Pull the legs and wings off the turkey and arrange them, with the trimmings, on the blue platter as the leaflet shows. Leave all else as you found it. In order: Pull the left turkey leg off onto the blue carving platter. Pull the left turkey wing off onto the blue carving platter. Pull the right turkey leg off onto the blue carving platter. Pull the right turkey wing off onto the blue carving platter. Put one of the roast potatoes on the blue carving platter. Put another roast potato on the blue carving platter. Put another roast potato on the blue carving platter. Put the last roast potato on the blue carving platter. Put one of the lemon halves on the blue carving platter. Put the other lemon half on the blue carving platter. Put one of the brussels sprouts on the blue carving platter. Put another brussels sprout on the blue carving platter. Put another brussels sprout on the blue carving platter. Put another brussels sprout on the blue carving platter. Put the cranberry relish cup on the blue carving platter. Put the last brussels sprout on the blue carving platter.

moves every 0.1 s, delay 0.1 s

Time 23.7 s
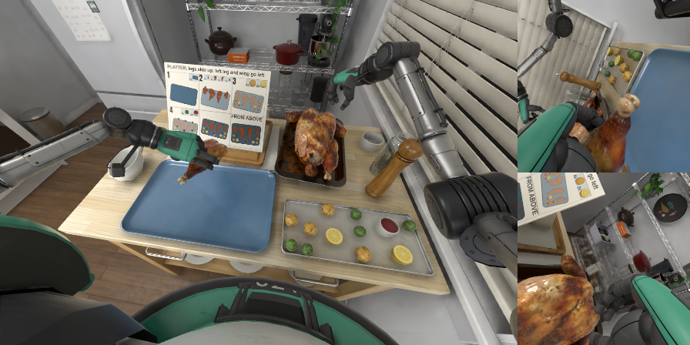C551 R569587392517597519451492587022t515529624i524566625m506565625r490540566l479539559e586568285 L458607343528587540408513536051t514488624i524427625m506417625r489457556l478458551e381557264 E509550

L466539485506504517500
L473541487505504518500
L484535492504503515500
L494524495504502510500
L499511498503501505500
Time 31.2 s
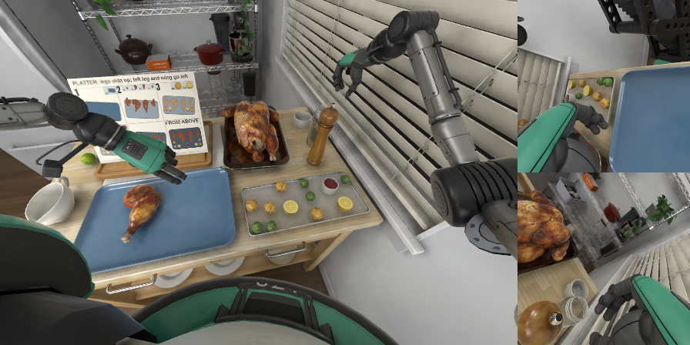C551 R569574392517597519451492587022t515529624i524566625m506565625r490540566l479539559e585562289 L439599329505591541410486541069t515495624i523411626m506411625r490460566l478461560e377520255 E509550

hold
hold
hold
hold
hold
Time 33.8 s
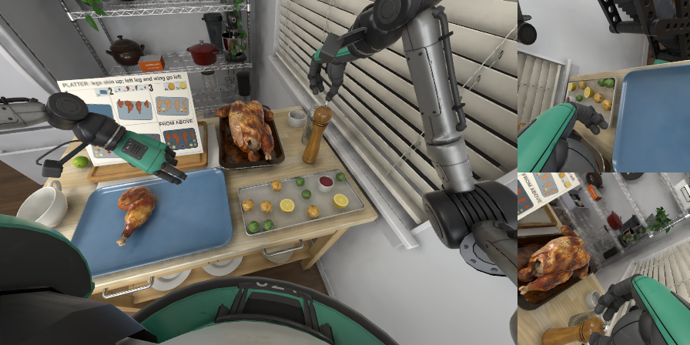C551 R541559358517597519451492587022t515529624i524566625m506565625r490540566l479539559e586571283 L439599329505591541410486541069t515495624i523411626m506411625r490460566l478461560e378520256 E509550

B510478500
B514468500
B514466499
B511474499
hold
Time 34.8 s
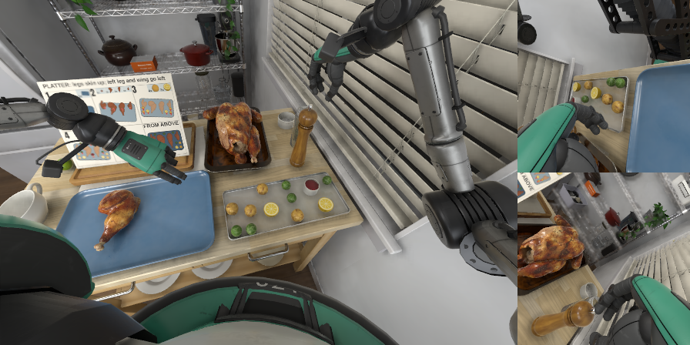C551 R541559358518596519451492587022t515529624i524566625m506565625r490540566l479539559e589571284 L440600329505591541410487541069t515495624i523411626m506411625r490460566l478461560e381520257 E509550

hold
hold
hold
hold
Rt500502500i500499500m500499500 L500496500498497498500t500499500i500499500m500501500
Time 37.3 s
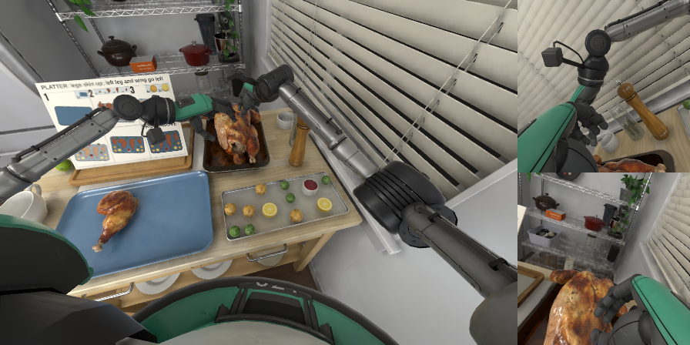C551 R486592388460590514494482598013t515533624i523561625m506561625r490540566l479539559e558569291 L476584359543584532429554454068t515495624i523412626m506412625r490460566l478461560e386566268 E509550

R492520505502505510500e498505497 L497504518500482495500
R498510501 L494506520501481496500e510520497
R500504500501501502500 L491506522501481496500
L486508526500480496500
L482509530500480497500
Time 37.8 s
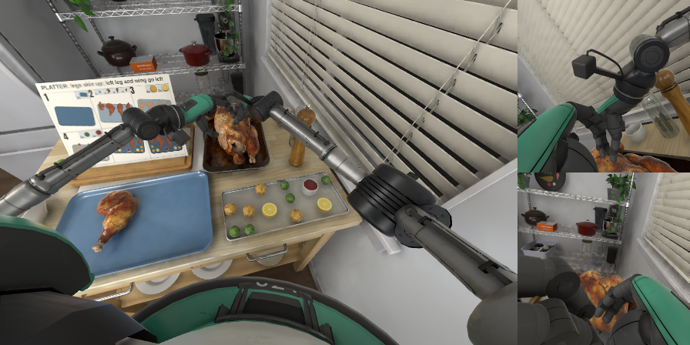C551 R480602391449583519505480598013t515533624i523561625m506561625r490540566l479539559e556571290 L473586370541579545453561436068t515495624i523412626m506412625r490460566l478461560e390573267 E509550

R500499500 L478513535501480497500
L475515540502480497500
L474516544502480497500
L474516545502480497500
L474517545502480498500
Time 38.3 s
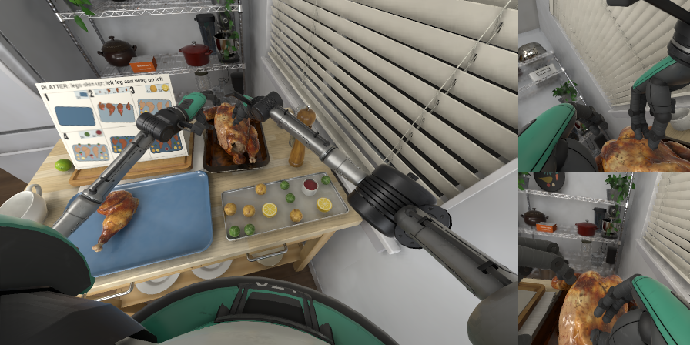C551 R480601391448583520505480598013t515533624i523561625m506561625r490540566l479539559e556571290 L460593391527576559485564425068t515495624i523412626m506412625r490460566l478461560e410592270 E509550

L475518544502480498500
L477518542502480497500
L480518539502480497500
L485518533503480498500e557503520
L490516527503481499500e552497519
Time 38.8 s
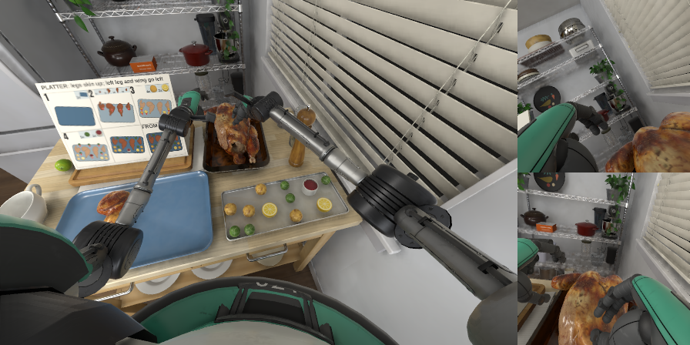C551 R480601391449583520505480598013t515533624i523561625m506561625r490540566l479539559e556571290 L449601411512573567512566426068t515495624i523412626m506412625r490460566l478461560e431597279 E509550

L495512518502485499500e542495514
L498507510502490499500e531495509
L499504504501494500500e518498504
hold
hold
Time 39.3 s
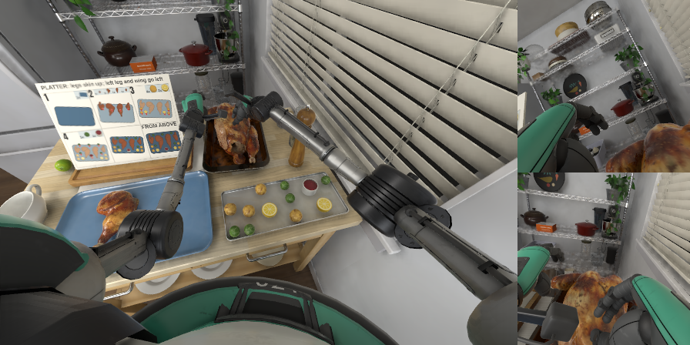C551 R480601391448583520505480598013t515533624i523561625m506561625r490540566l479539559e556571290 L446607420498571571529568433068t515495624i523412626m506412625r490460566l478461560e448595285 E509550

hold
L500508501e497499501
L500514503499501500500e495498502
L499516505e498496505
R500501499 L499513507
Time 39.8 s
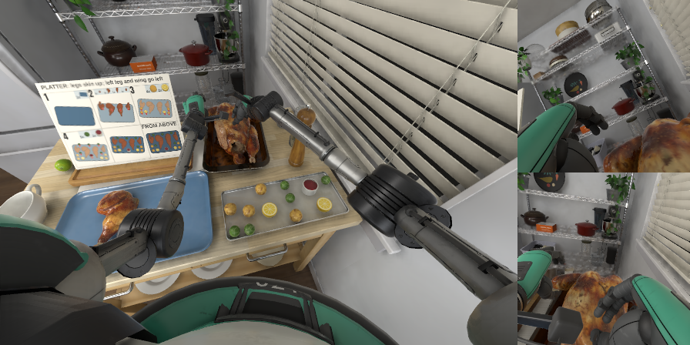C551 R480601391448583520505480598013t515533624i523561625m506561625r490540566l479539559e556571290 L446610420498571570529568432068t515495624i523412626m506412625r490460566l478461560e448595285 E509550

R500507497e504500500 L499511508
R500514494e507501500 L500509509t500496500i500501500m500503500
R500517493e506504498 L500509509t500494500i500503500m500505500
R500517493e503507496 L500508508m500505500
R500515495 L501504505t500495500i500503500m500505500e504493506
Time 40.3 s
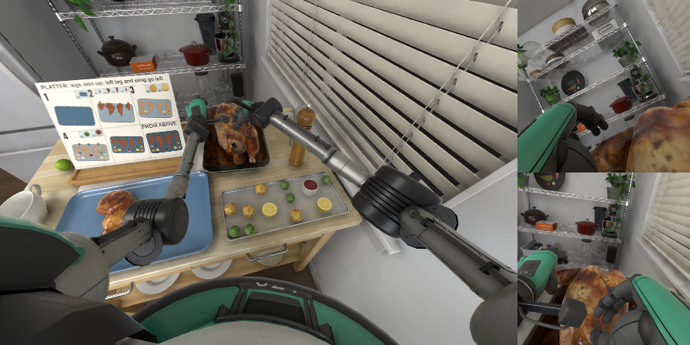C551 R480606389449583520505480598013t515533624i523561625m506561625r490540566l479539559e558571290 L446616425498571570529567432063t515492624i523413626m506414625r490460566l478461560e451591290 E509550

R500511497 Lt500495500i500504500m500505500
R500509499 Lm500505500
R499508500 L499500499t500496500i500504500m500505500
R500505500 Lt500496500i500504500m500505500
Li500505500m500505500
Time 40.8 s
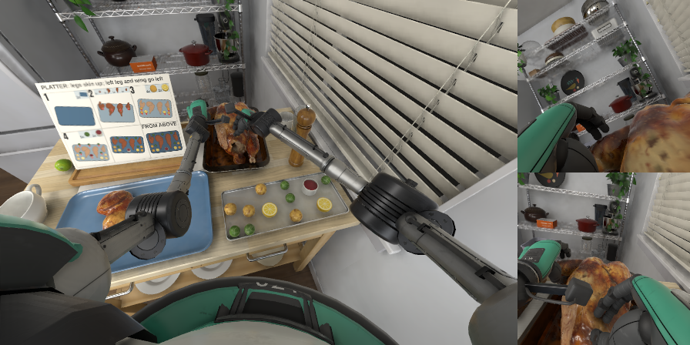C551 R480612388448583520505480598013t515533624i523561625m506561625r490540566l479539559e558574288 L446617426499571570529567432050t515485624i523418626m506422625r490460566l478461560e452589292 E509550

Rm500500501 Lt500496500i500505500m500505500
Lt500497500i500505500m500505500
Lt500496500i500506500m500505500
Lt500501500i501506500m500505500
Lt500502500i500501500m500505500
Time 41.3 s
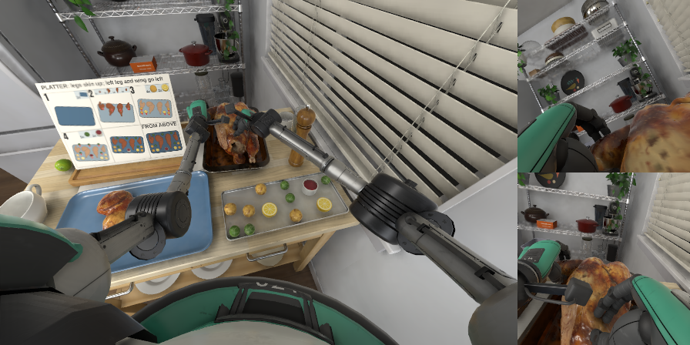C551 R480612388448583520505479598013t515532625i523561625m506561625r490540566l479539559e558574288 L446617426498571570529567432038t515481624i523426626m506429626r490460566l478461560e452590292 E509550

Lt500491499i500505499m500504499
Rm500501501 Lt502471492i498513496m500511495r500500497l501499498
Lt504456484i498522493m499519490
Lt505455481i498524492m499522489l501499497
Rm500501502 Lt505455481i498526492m499523490r500500497l501500497
R500506500 Li497526492
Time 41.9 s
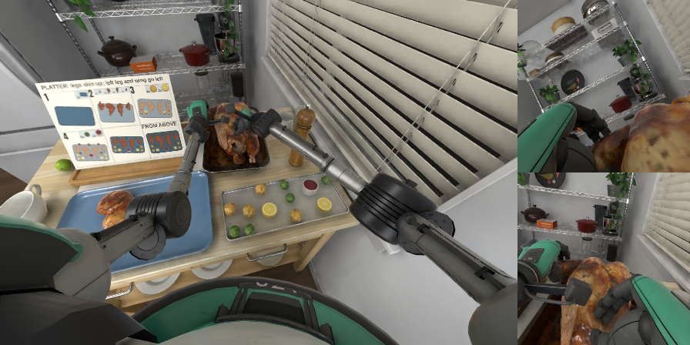C551 R480612388448583520505479598013t515532625i523561625m506561625r490540566l479539559e558574288 L446617426498571570529567432033t515479624i524428625m505432625r490460563l479460557e452589292 E509550

R500512500e499497502 Lr500500497l500500498
R499516499e500496502 L500498501t504455480m501521490r500499497l500500498
Rm500503502 L497494504
R500515499m500503503 L495491505r500499497l500499498
L494487506
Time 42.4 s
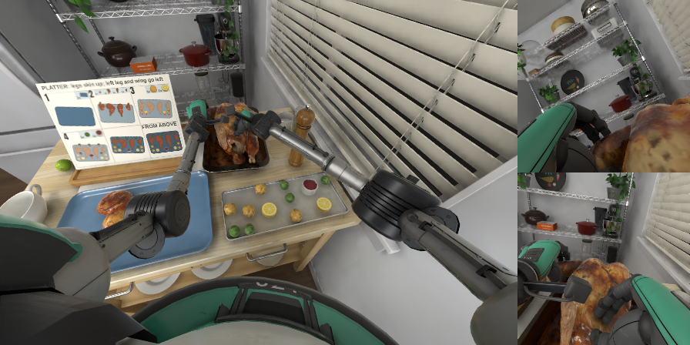C551 R480612389448583522505478597013t515532625i523561625m507560624r490540566l479539559e558572290 L445617427499572570529567431033t516480624i523429625m504435625r490459559l479460554e451589293 E509550

Rm500503504 L493481506t504452479i497523492m501518491r500499498l500499498
L494472505
R500510498t500496500i500504500m499509505 L494466502
R499502498m499511505 L495467500t505449479r500499499l500499499
R497490497m499509504 L497473499
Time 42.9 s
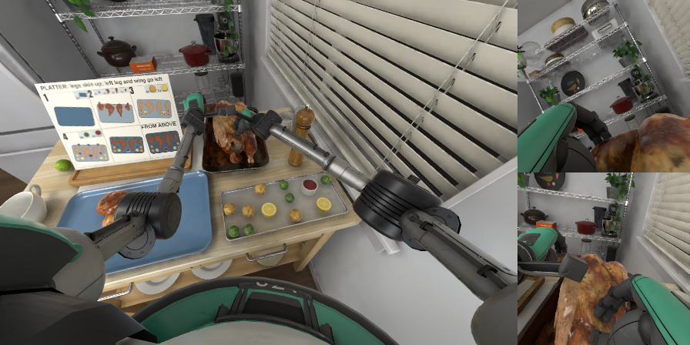C551 R480612388448583521505478597017t515531625i523563625m507564625r490540566l479539559e558572289 L444610427498572569529567431033t514484625i522434624m506437624r490458557l478459552e447589292 E509550

R497476498m499507503 L499476498
R497467498m500503500 Lm499517491
R500472498m500497498
R500483497m501495497
hold
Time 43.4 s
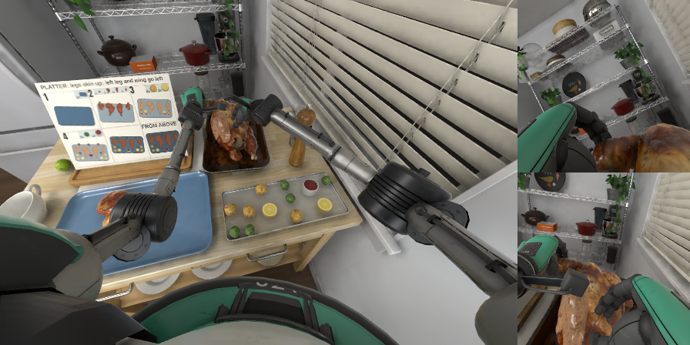C551 R480602388449583520505480598023t515529625i523565625m506569627r490540566l479539559e561569290 L444605426498572569529567431032t514483625i522435624m507437624r490457556l478458551e445590291 E509550

Rm500497499
hold
R500498498 L499490499
R500498498
hold
R500498497
R500497497
hold
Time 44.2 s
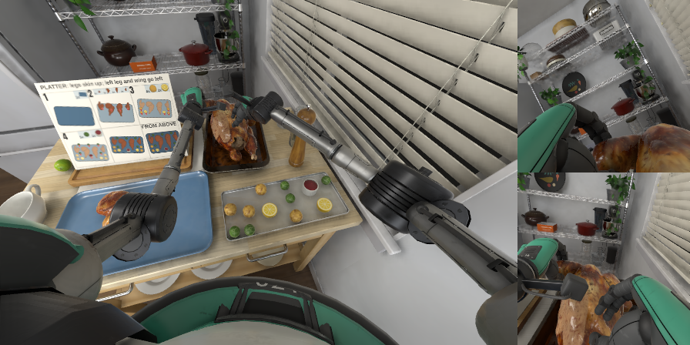C551 R480600387448583520505480598021t515528625i523565625m506565626r490540566l479539559e561569290 L444605426498572569529567431032t515483625i522435624m507437624r490457556l478458551e445590291 E509550

Lt508449479i499517494
hold
hold
L499495497
L499500495
L499506494
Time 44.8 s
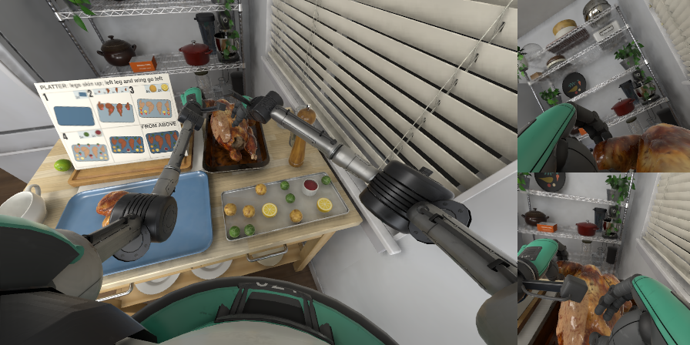C551 R480600388448583520505480598021t515528625i523565625m506565626r490540566l479539559e561569290 L444605426498572570529567432032t515483625i523434625m508437624r490457556l478458551e445590290 E509550

L499511494t507451479i498519493m497519491
L500515495
L501518496t506454480i497523492m498521490
L502520496
L504526497t504467489i498520494m501517493
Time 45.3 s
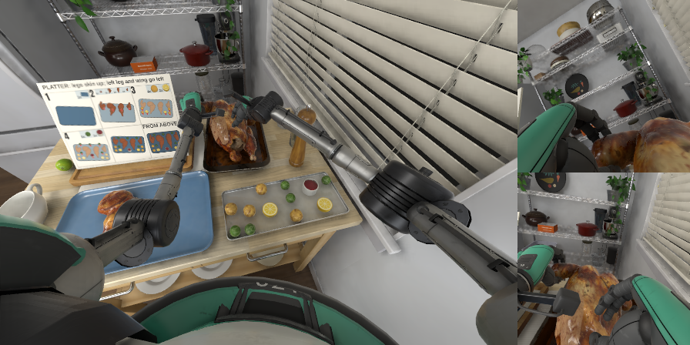C551 R480600388449583520505480598021t515528625i523565625m506565626r490540566l479539559e562569291 L442609424498570572529569434031t517477624i523429625m505434625r490457556l478458551e447592289 E509550

L507523498t501489498i500508499m500507498
Lt499503500i501502500m499502499
L512515499t499505500i501503500m499503499
Lt500507500i500504499m500504498
Lt500506500i500505499m501505498
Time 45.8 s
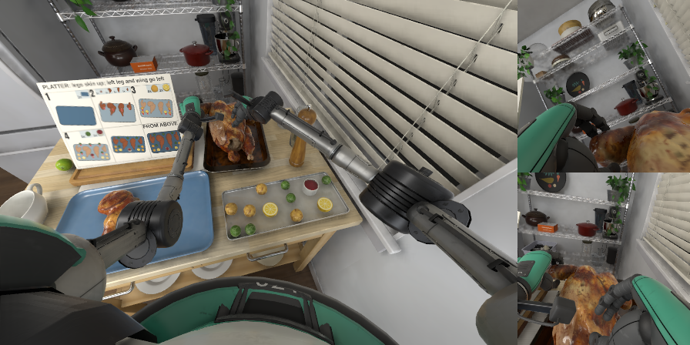C551 R480600388449583520505480598021t515528625i523565625m506565626r490540566l479539559e562569291 L441612424498570572530569434040t516478624i524420626m503425626r490457556l478458551e448592289 E509550

R502500501 L509510499t500507500i500504499m501503498r500501501l500501501
Lt499509500i500498499m502497498r500501504l500500503
Lt499511500i500490499m502490498l500501504
Lt499511500i500486499m503486498r500501507l501503504
Li500490500m503489499l501502505
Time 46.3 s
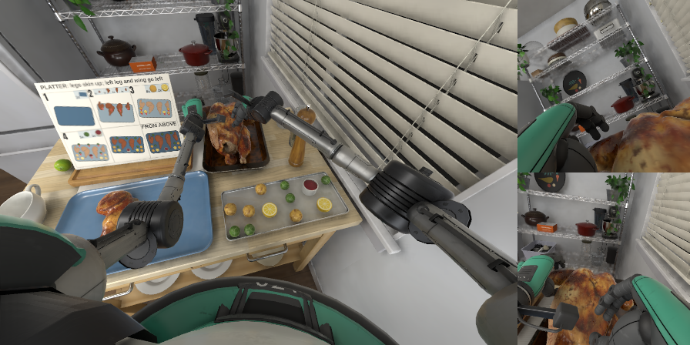C551 R480600388448583520505480598021t515528625i523565625m506565626r490540566l479539559e562569291 L442614423498571570529568432057t511489624i524414625m505418625r490459560l478459554e448592288 E509550

Lt505508501i500498501m502495501r500501505l500500503
Lt506507501i500504501m500501502r500500502l500499503
Lt507507500i500505500m500502501r500500502l500500502
Lt508506500l501500501
Lt508505500l501501501
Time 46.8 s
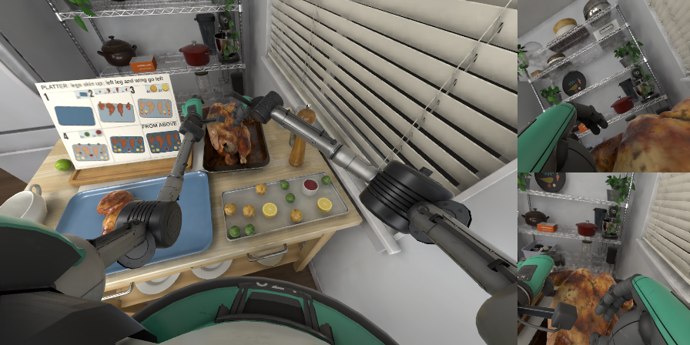C551 R480600388449583520505480598021t515528625i523565625m506565626r490540566l479539559e562569291 L443614424498571570528568432067t512493625i524411625m506411625r490460566l478460559e448592289 E509550

Lt508506500
Lt508506499
Lt509505499
hold
Lt508506499
hold
Lt508507500
Lt508510500i500498500m500498500
L506497498499499501500
L506492497499499504500t508509499
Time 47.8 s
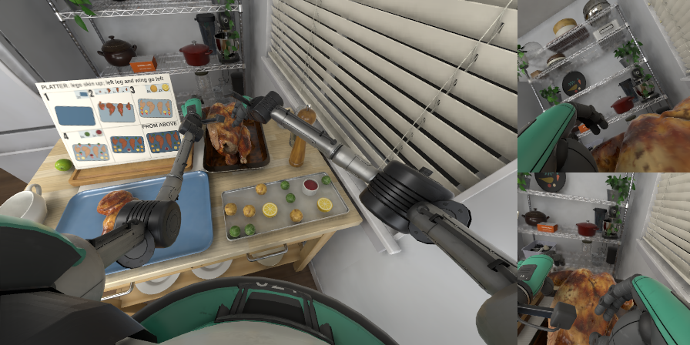C551 R480600388449583520505480598021t515528625i523565625m506565626r490540566l479539559e562569291 L442614423498571570528568432071t514497625i524411625m507410625r490460566l479461560e447592289 E509550

L506489494498498508500e492503496
L506488492497498512500e488502496
L505491493496498511500t508502500e490501498
L504495495497498508500t507501500e494500500
Lt505500500
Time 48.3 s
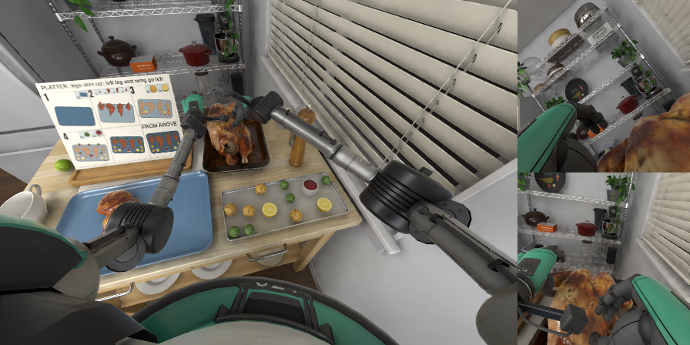C551 R480600388448583520505480598021t515528625i523565625m506565626r490540566l479539559e562569291 L443609421483573567518569430076t518501624i524410625m507410625r490460566l479461560e442593287 E509550

Lt504499500
L502500499t503498500
Lt503497500
Lt502496500
hold
R501499499 L502499500t501496501
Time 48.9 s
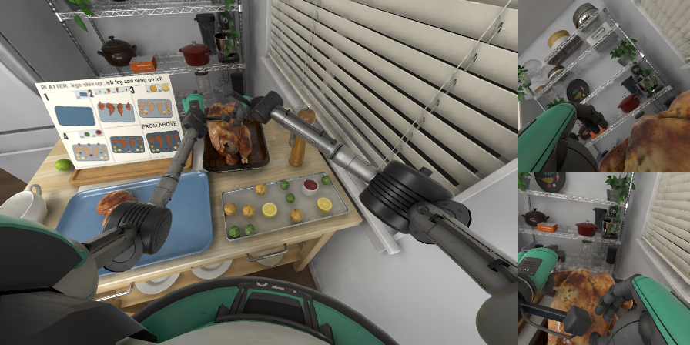C551 R480600388448583520505480598021t515528625i523565625m506565626r490540566l479539559e562569291 L443609421483573566517569429074t518499624i524410625m507410625r490460566l479461560e442593287 E509550

Re503501502 Lt500497501e498505501
R500499500e503505504 Lt500497501e497510501
Re503510504 Le496515502
Re503511504 Lt500499500e496517502
Re503513505 Le495518503
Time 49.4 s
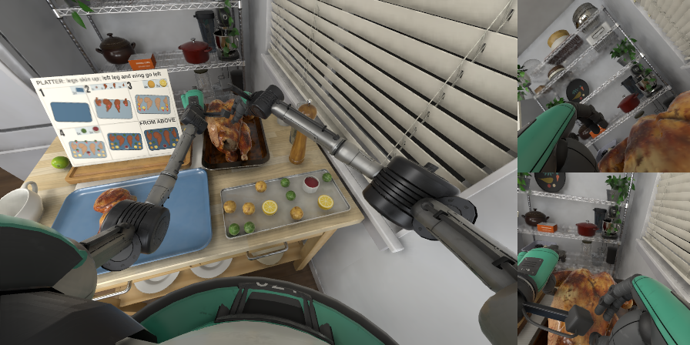C551 R480595387448583520505480598021t515528625i523565625m506565626r490540566l479539559e563567291 L443604420483573566518569429071t516496625i524410625m507410625r490460566l479461560e440593287 E509550

R500498500e503514505 Le495520504
Re504514506 Le495520504
Re503514506 Lt500501500e495520505
Re503514506 Le496519505
Re502513505 L500499500e496517505
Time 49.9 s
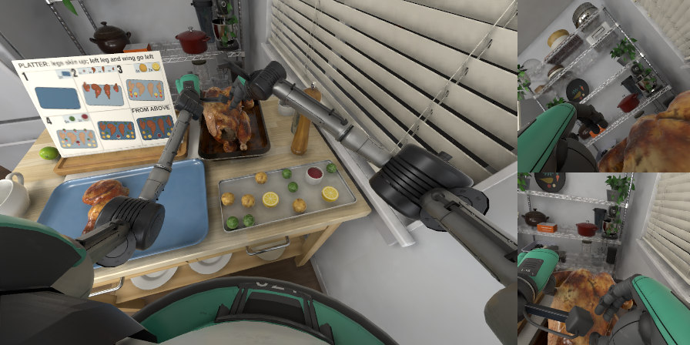C552 R480584385448583520505480598021t515528625i523565625m506565626r490540566l479539559e564562292 L443593418483573566518568429070t516495625i524410625m507410625r490460566l479461560e438591287 E509550

R500499500e502511505 Lt500501500e497515504
R500500499e502508504 L501500500e498512504
Re501506503 Le499508503
Lt500502499
R500500500
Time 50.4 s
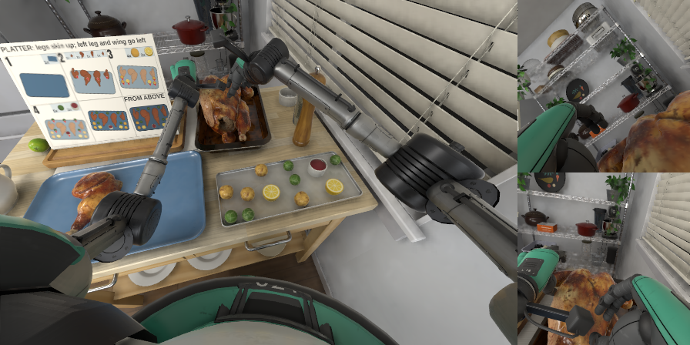C553 R480577383449583520505480598021t515528625i523565625m506565626r490540566l479539559e565560292 L442586416483573566518569429071t515496625i524410625m507410625r490460566l479461560e436591287 E509550

hold
Lt500501500
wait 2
R501500500 L501501500 B500499500
R503500500500501500500 L503500500500501500500 B501499502
R506500499 L507500501 B502499506
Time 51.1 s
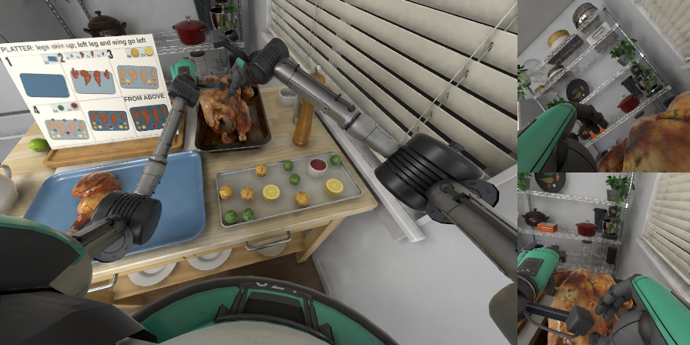C553 R480577383449583520505480598021t515528625i523565625m506565626r490540566l479539559e565560292 L443586417483573566518569429072t514497624i524410625m507410625r490460566l479461560e436591287 E509550

R509500499500502500500 L511500502500502500500 B502498509
R510500500500503500500 L514501503500503500500t502500500 B502497512
R514500499500503500500 L517500503500503500500 B503497515
R516500498500503500500 L520500503500503500500t502500501 B504497517
R517500498500504500500 L522500504500504500500t502500501 B504496519
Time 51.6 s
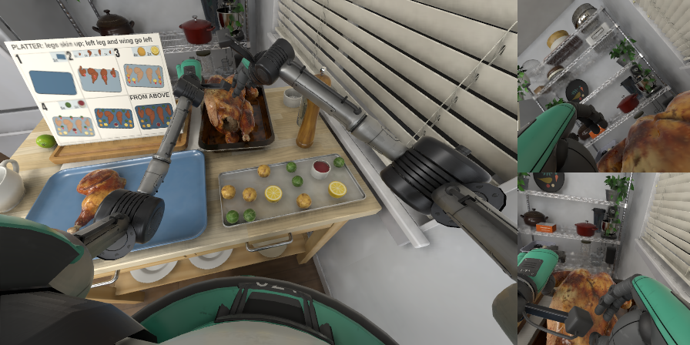C553 R484577383449583522509480598021t515528625i523565625m506565626r490540566l479539559e568562292 L448586418485573567515569429072t514497624i524410625m507410625r490460566l479461560e438590288 E509550

R518501498500505500500 L524500504500505500500t503500501 B504496521
R519500498500504500500 L525500503500505500500 B505496523
R520500497499504500500 L526500502500504500500 B505496523
R520500497499505500500 L527501502500504500500t503500500 B505495524
R521501496500505500500 L527500502500505499500 B505495524
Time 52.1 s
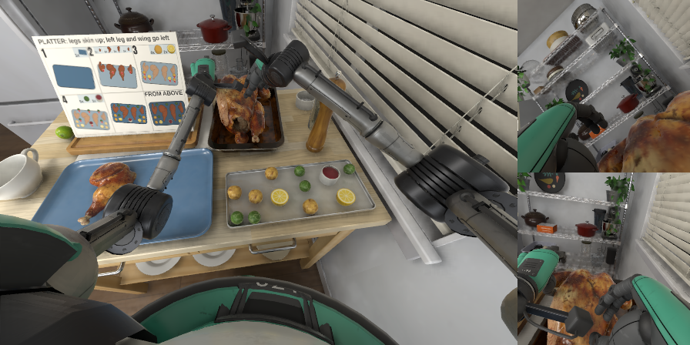C553 R494577382451583526516480597021t515528625i523565625m506565626r490540566l479539559e574564289 L460586419490573568509569428072t515497625i524410625m507410625r490460566l479461560e443589290 E509550

R521500496500505500500 L526500501500505499500 B505495524
R519500496500504500500 L525500501500504500500 B505496522
R517500496500504500500e513500496 L523500500500504500500t503500499 B504496521
R515500496500504500500 L521500500500504500500 B504496519
R513500496500503500500 L519500500500503500500 B504496517
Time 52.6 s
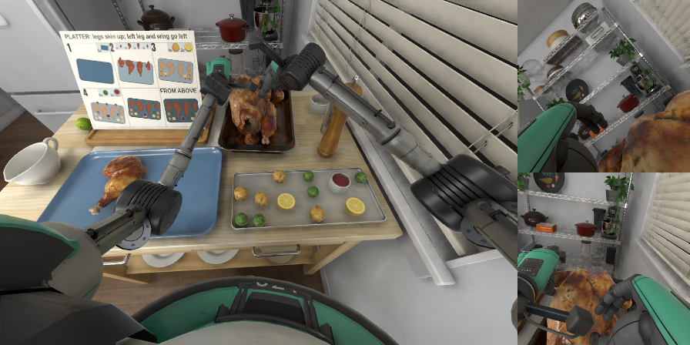C553 R504577380453583530524480595021t515528625i523565625m506565626r490540566l479539559e581566286 L474586420496573568503568427071t515496625i524410625m507410625r490460566l479461560e447588292 E509550

R512500496500502500500 L516499499500503500500t503502500 B503497514
R510500497500502500500 L513500499t503501500 B502498511
R507499498 L508500499500501499500 B502499508
R503499498500501500500 L505500499500501499500t503502500 B501499505
hold
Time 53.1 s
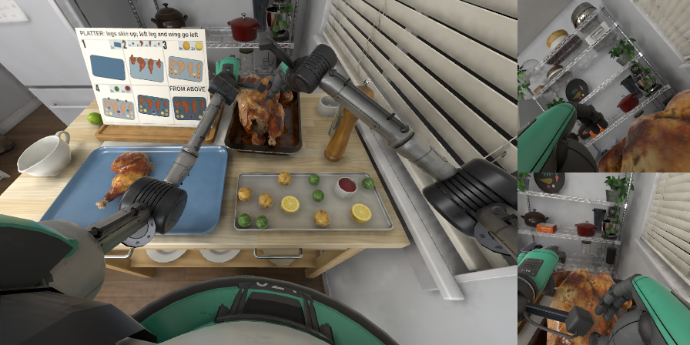C553 R510577379455583532529480594021t515528625i523565625m506565626r490540566l479539559e585566284 L481586420499573568500568427071t515496624i524410625m507410625r490460566l479461560e450587292 E509550

hold
hold
hold
R499493502503499500500t500501500i500499500m500498500 Lt502503500
R498486506506497500500t500503499m500498499
